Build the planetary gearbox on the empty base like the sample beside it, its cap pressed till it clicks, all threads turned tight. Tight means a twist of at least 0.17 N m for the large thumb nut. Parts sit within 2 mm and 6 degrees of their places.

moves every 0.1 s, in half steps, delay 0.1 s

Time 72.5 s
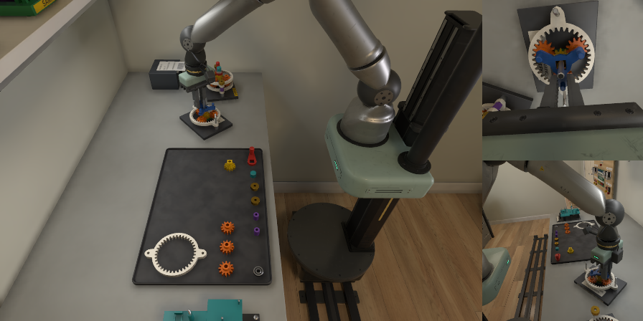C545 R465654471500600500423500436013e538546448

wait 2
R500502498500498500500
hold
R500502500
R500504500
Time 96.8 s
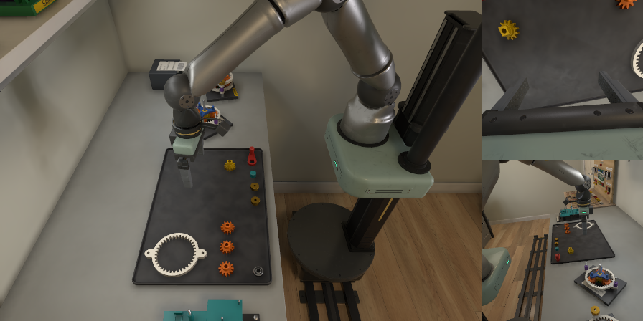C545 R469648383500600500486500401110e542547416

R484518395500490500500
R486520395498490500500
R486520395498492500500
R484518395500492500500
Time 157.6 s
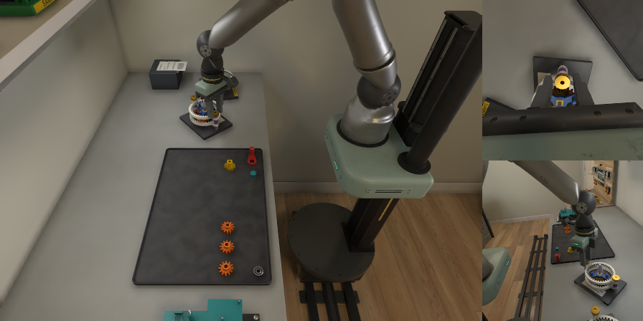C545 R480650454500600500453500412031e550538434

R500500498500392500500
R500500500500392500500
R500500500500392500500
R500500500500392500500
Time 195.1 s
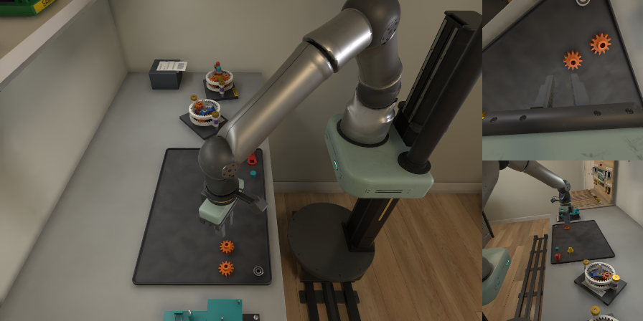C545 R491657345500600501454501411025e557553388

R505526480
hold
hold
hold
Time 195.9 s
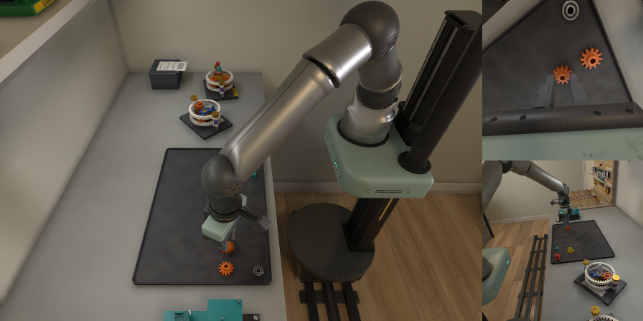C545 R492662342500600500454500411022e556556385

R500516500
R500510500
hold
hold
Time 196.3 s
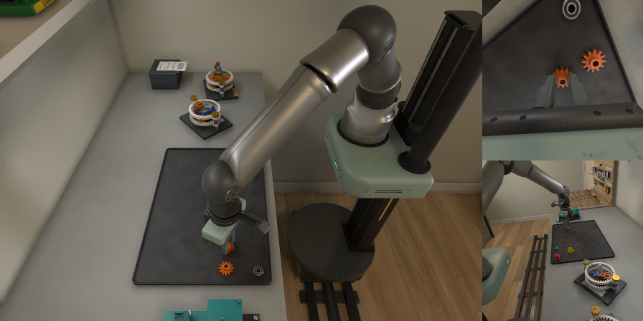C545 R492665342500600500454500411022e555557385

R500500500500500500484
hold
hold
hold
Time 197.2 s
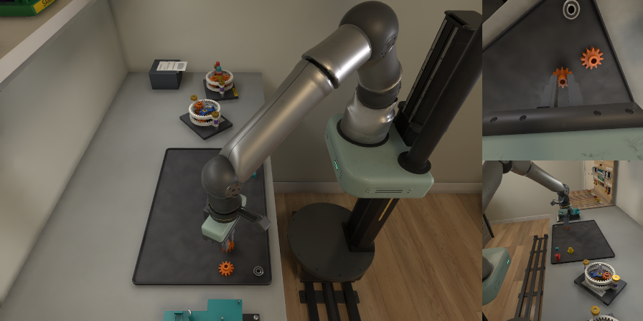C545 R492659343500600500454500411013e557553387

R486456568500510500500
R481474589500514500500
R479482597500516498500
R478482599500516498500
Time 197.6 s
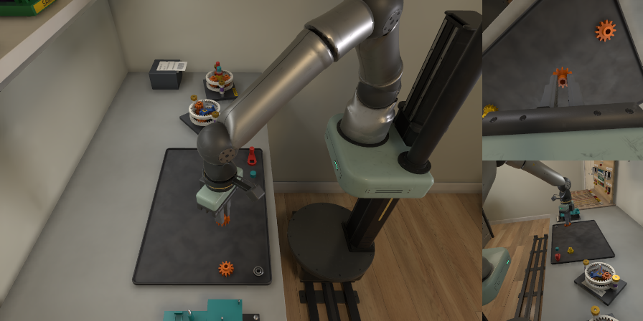C545 R488651359500600500446500416013e557546397

R478482599500514500500
R478482599502514500500
R478482599502516500500
R476482599500516500500
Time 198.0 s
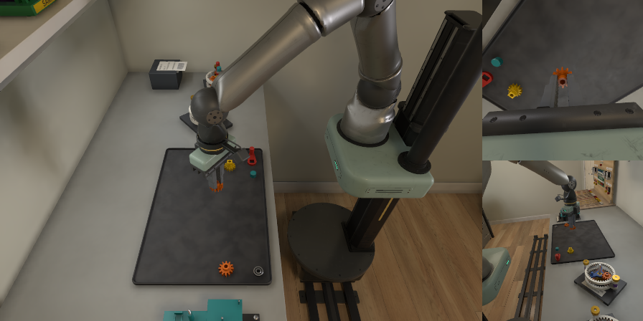C545 R484647382500600500437500423013e557541407

R476482599500516500500
R478482597500516500500
R479482597502514500500
R478482599502514500500e493496526
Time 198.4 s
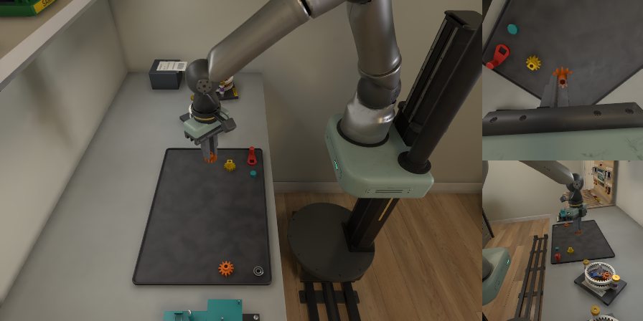C545 R479643404500600500427500431013e556538415

R478484599500516500500
R479484597500516500500
R476484599500514500500
R476486599500514500500
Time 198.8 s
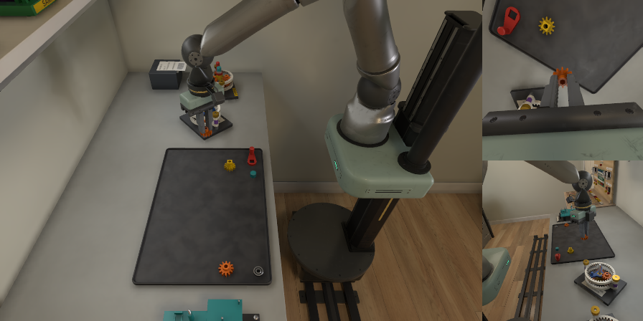C545 R474639426500600500420500440013e553538422

R478490599500516500500
R478494597502516500500
R479496595502514500500
R481504585500512500500
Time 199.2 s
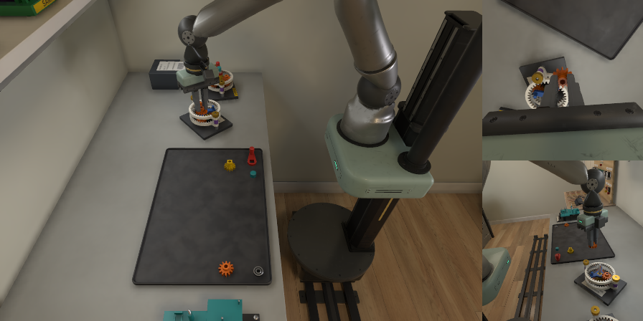C545 R469637448500600500413500450013e547540429

R488526556500508500500
R493546526500504502500
R498548508
R500538502500502500500
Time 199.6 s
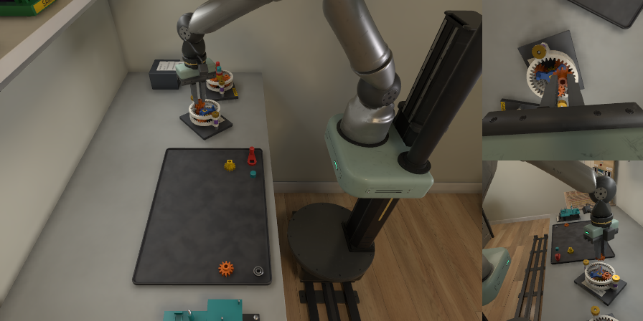C545 R467644459500600500411500454013e542543432

R500522500
hold
hold
hold
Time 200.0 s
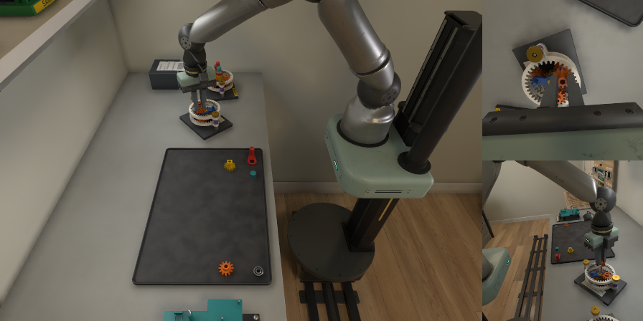C545 R467647459500600500411500455013e541544431

hold
R502500500500502500500
R502502500
R500502500500502500500
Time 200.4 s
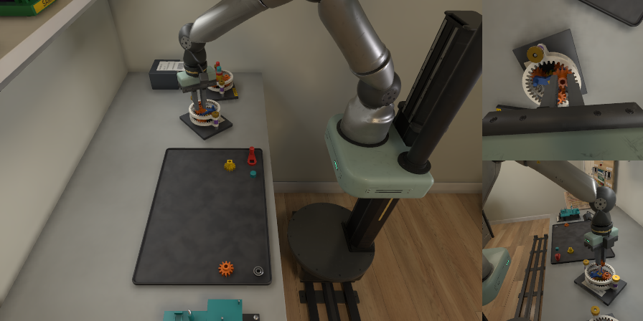C545 R467648459500600500410500456013e541544431

R500502500
R500504500
R500508500
R500510500
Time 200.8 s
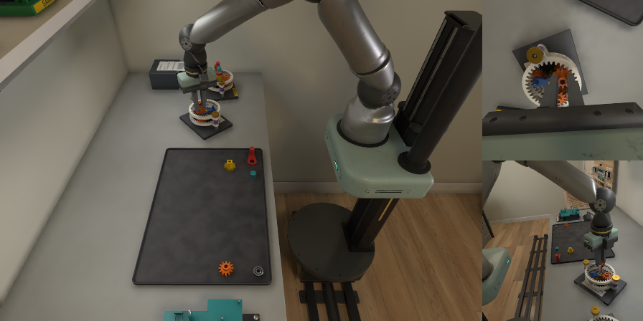C545 R467649459500600500410500457013e540545431

R500510500
R500510500
R500508500
R500508500
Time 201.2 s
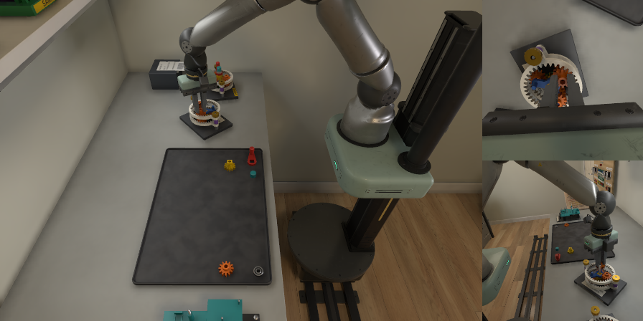C545 R467651459500600500410500456013e539545431

R500508500
hold
hold
R500500500
hold
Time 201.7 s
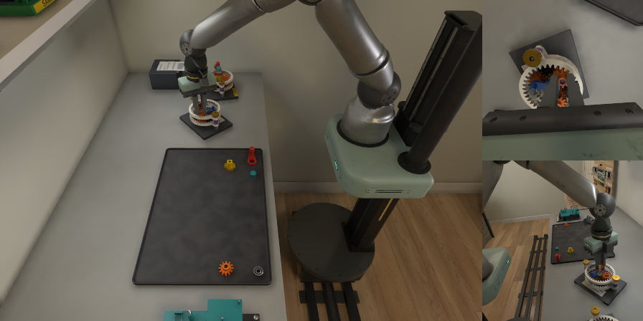C545 R467652459500600500410500457013e539546431

R500500500500500500510
R500500500500500500509
hold
hold
R500496500
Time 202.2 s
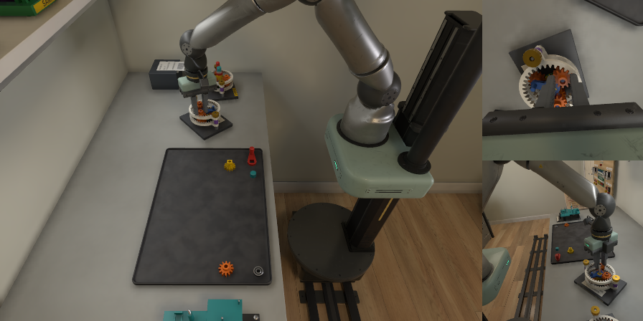C545 R467652459500600500410500457022e539546431

R500482500
R500464498500500500503
R502446492
R505442482500496500500
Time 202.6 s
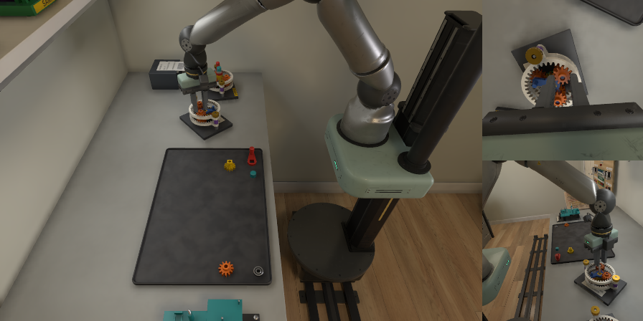C545 R467646459500600500410500457025e542543431

R510462452500490500500e529482477
R515488420500486500500
R520502401500484500500
R522506399500482500500
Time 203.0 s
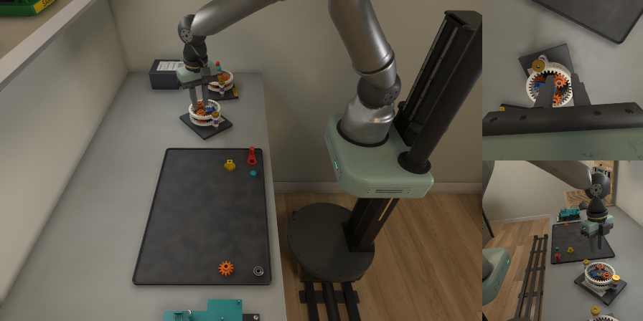C545 R469640445500600500414500449025e549539425

R520510395500482500500
R520512395500482498500
R522514397500482498500
R520516397500482500500
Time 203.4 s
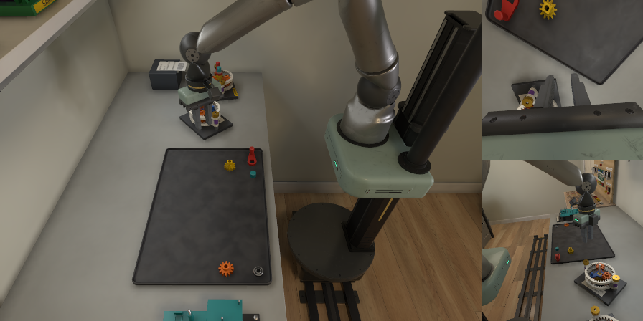C545 R474642422500600500422500438025e553539418

R520516395500482500500
R522516397500482500500
R522516397500482500500
R520516397500482500500
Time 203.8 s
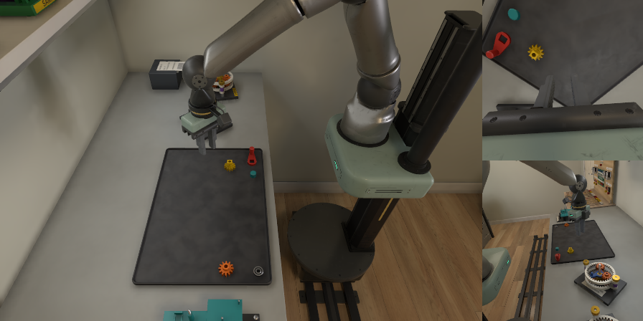C545 R479645399500600501431500427025e555540410

R520516397498482500500
R520516397498482500500
R520516397500482500500
R522516397500482500500
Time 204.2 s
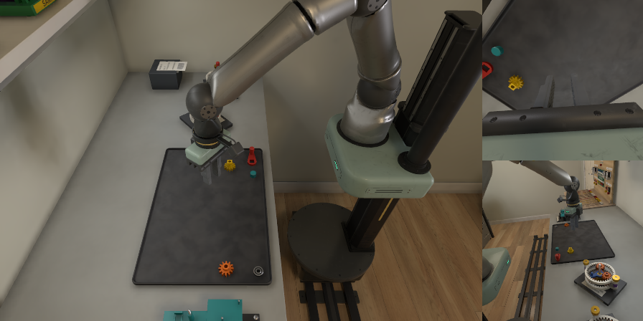C545 R483649376500600500442500418025e555544401

R522516397498482500500e506528452
R520516397498482500500
R520516397500482500500
R520516399500484500500
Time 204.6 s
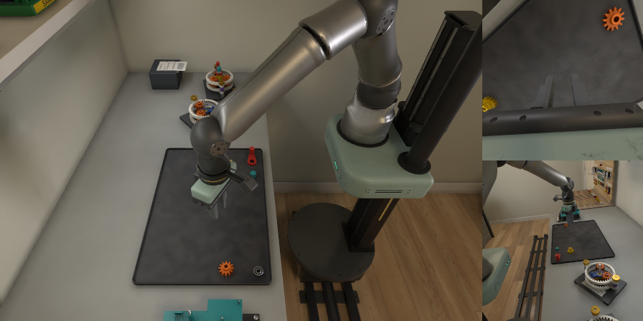C545 R487653352500600500454500411025e556552391

R520520399500484502500
R519522407500484502500
R514528436498488500500
R505530468498494500500
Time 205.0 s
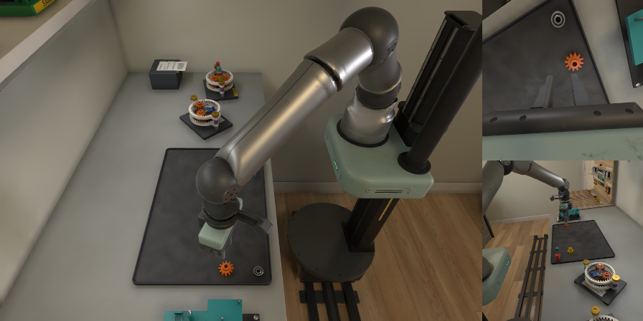C545 R492657331500600501465500406025e555560381

R500520490
hold
hold
hold
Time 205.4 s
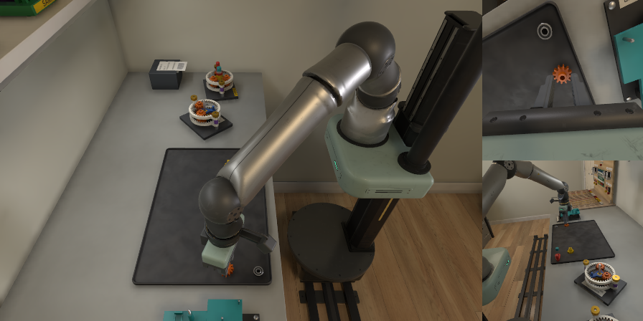C545 R492661329500600500467500406025e555562380

R500508500500500500497
R500514500
R500518500
R500516500
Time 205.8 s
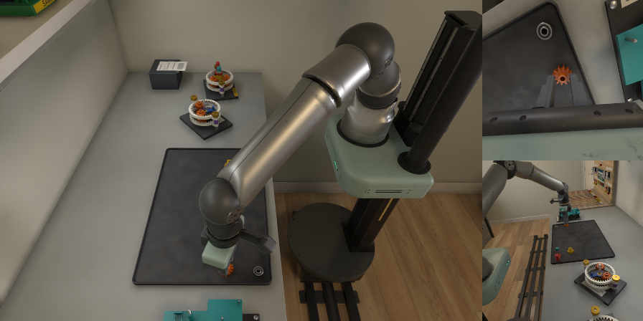C545 R492663329500600500467500406022e554563380

R500510500
hold
hold
R500500500500500500484
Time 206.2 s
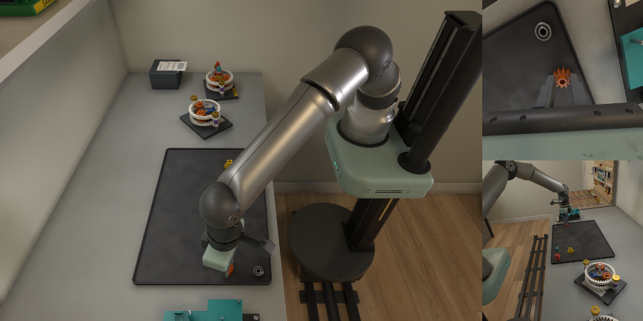C545 R492665329500600500467500406022e554564380

hold
hold
hold
R500490500
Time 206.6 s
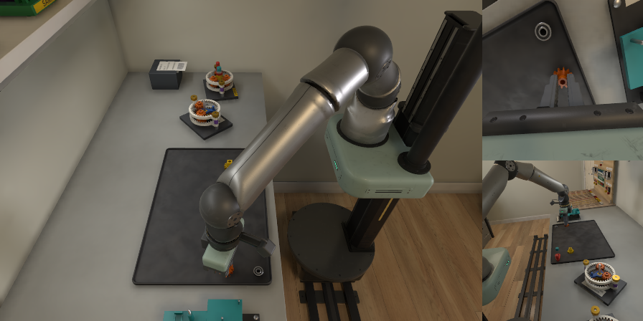C545 R492665329500600500467500406013e554564380

R500472500
R498456512
R495446534
R492450562
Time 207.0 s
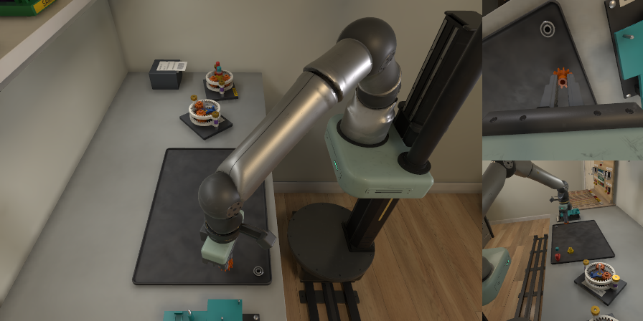C545 R491656332500600500467500406013e556558383

R491468588500502500500
R488482604500504498500
R488484608
R488484606502502500500
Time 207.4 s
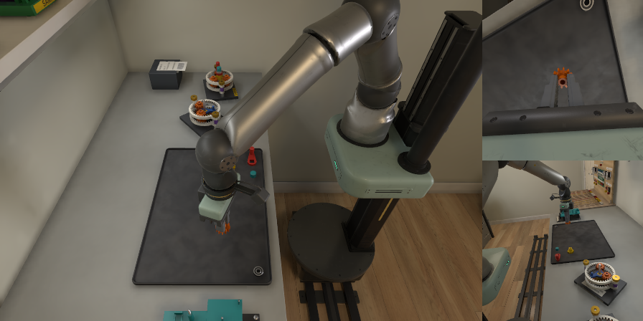C545 R489650354500600499465499406013e557548395

R488484606502504500500
R486484608
R486484608500502500500
R488484606500504500500
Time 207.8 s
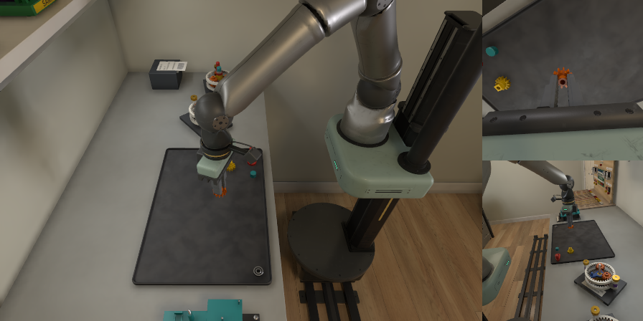C545 R486647378500600500463500407013e558540407

R488484606
R486484606502502500500e507482538
R486484606502502500500e505484534
R488484604500504500500
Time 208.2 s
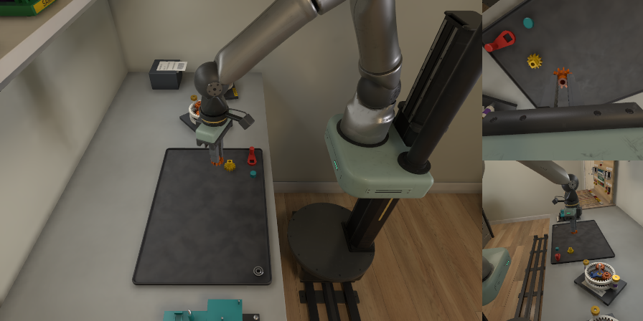C545 R484643401500600500461500408013e559536416

R488484606
R488484608500502500500
R488484606502504500500
R488484606
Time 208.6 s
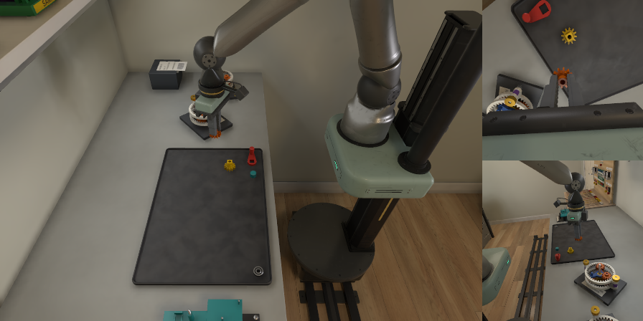C545 R481639425500600500459500409013e559534425

R486486606500502500500
R486490608500504500500
R488492608
R488494604500502500500
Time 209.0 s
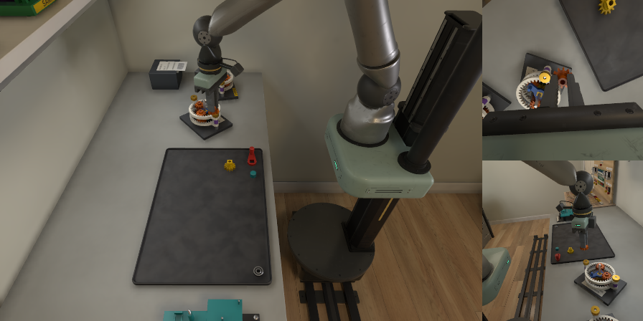C545 R479637449500600500457500410013e556534433

R488498600500502500500
R489514580502502500500
R494538548
R497548522
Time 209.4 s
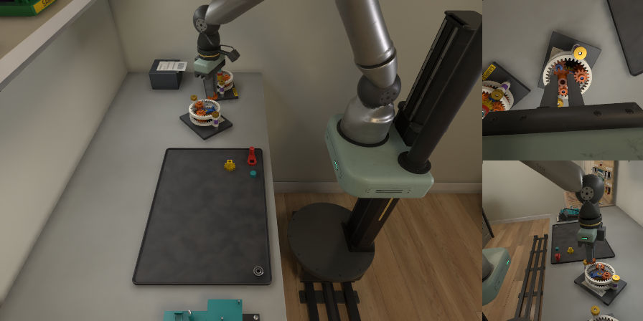C545 R477641467500600500456500410013e550537439

R500546508
R500532500
R500514498
hold
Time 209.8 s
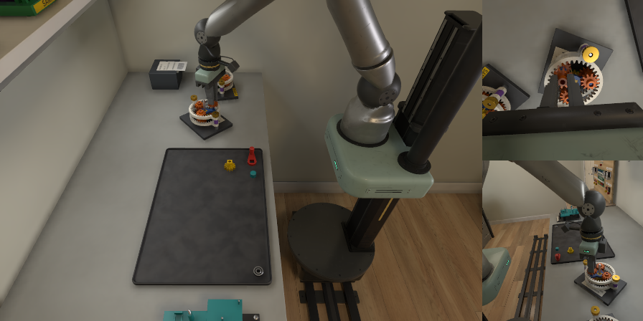C545 R477648468500600501456500410013e547539439

hold
R500500498498498500500
R500500498498494500500
R500500500500494500500e498502494
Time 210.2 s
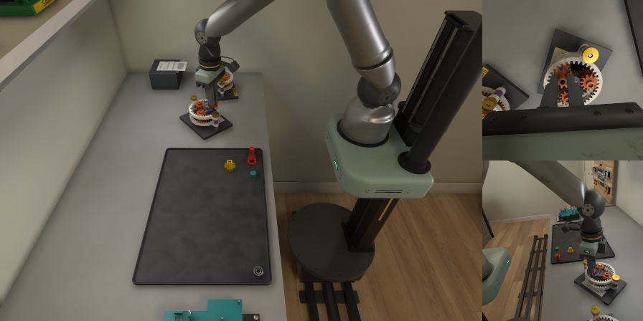C545 R477648467500600500458500409013e547539440

hold
R500504498
R500508500
R500508500
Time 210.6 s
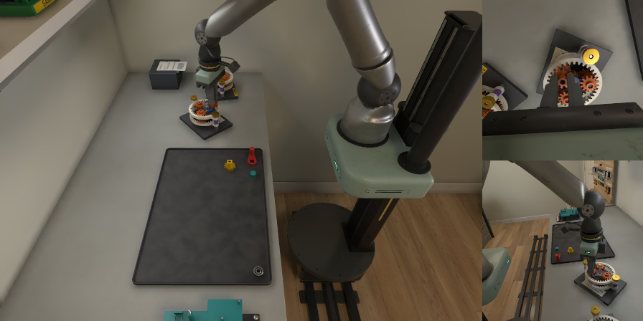C545 R477648467500600500459500409013e546539439

R500508500
R500510500
R500510500
R500508500
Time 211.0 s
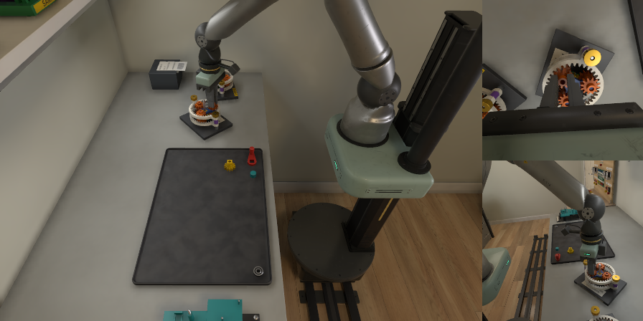C545 R477650467500600500459500409013e545540439

R500508500
R500508500
hold
hold
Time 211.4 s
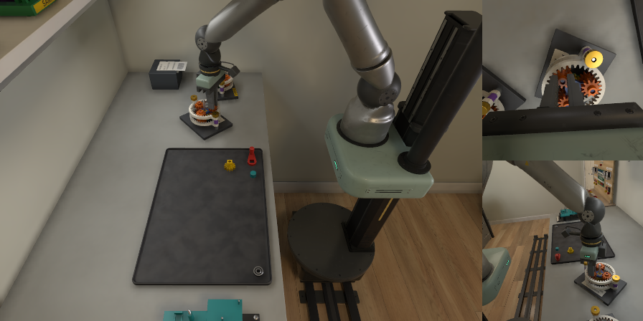C545 R477652467500600500459500409013e545540439

R500500500500500500510
R500500500500500500509
hold
hold
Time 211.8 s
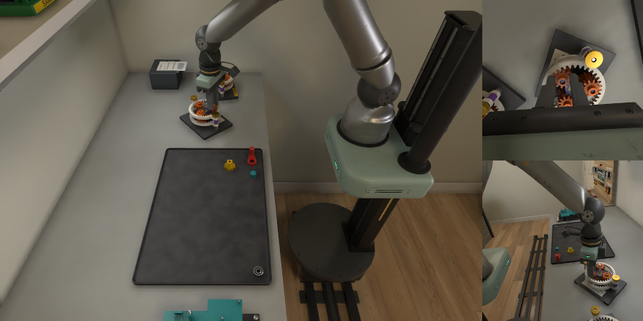C545 R477652467500600500459500409022e545540439

R500496500
R500480500
R500462498
R502448492500498500500
R505444482500496500500
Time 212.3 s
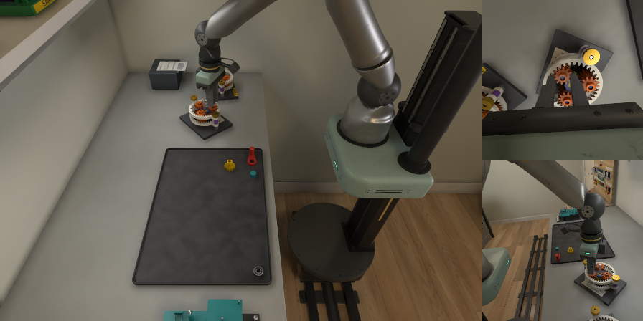C545 R477646467500600500459500409022e549538438

R514462452500490500500
R523488421500484500500
R525504403500480498500
R528512401500478500500
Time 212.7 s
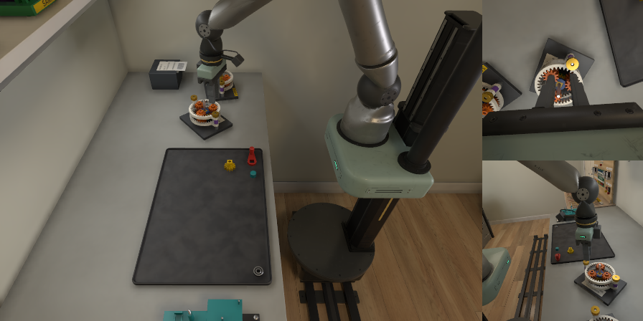C545 R481640454500600500468500405022e556534434

R528520399500478500500
R528526399500480500500
R528534401500480500500
R527536405500480500500
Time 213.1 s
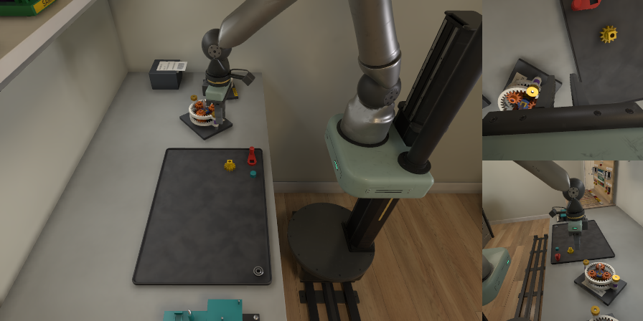C545 R486645431499600500484500401022e560533428

R525540407498482500500
R523542415498482498500
R516540443500488498500
R507536472500494500500
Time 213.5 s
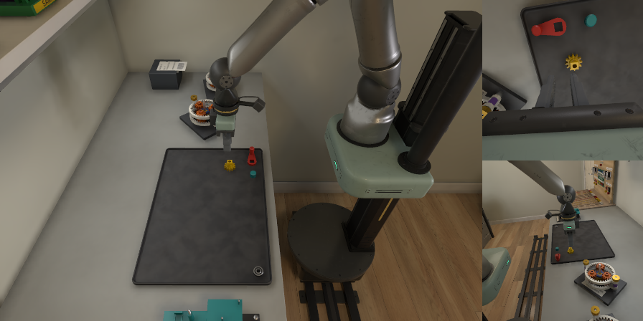C545 R492654412500600500498500400022e558535422

R502522490
hold
hold
hold
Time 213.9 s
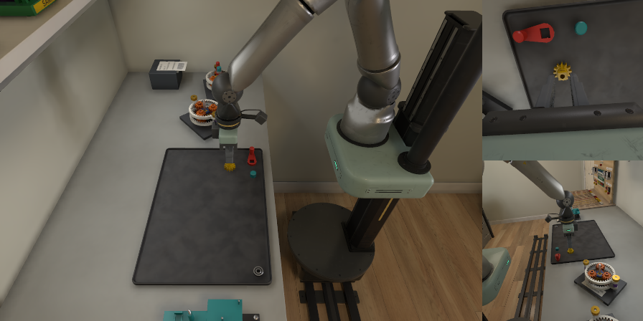C545 R492657410500600500499500400022e557536421

R500500500
R500504500
R500514500
R498520500
R498522500
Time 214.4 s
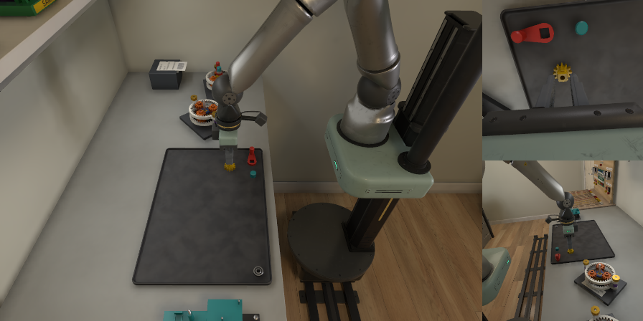C545 R492660410500600500499500400022e555537420

R500516500
R500508500
hold
hold
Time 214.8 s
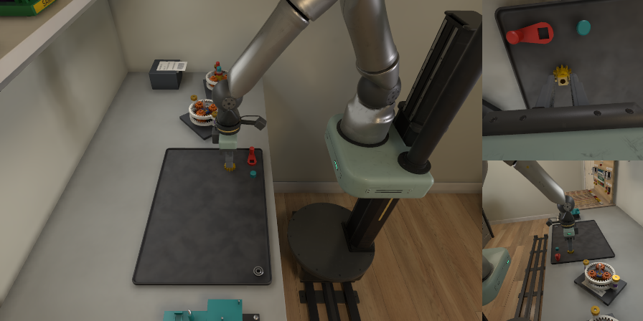C545 R492662410500600500499500400022e553538420

R500500500500500500478
hold
hold
hold
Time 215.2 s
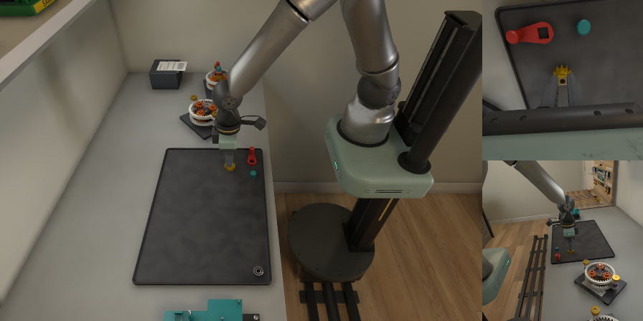C545 R492662410500600500499500400013e553538420

R500490500
R500472500
R498448506500502500500
R493426516500506500500
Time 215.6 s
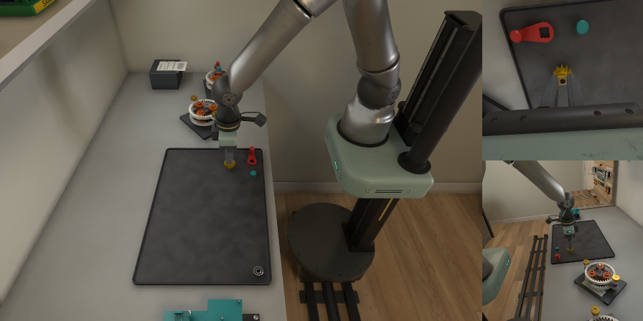C545 R492656410500600500499500400013e557536421

R485426537500516500500e533480517
R474444563500528500500
R467460579500534500500
R465464587500536500500
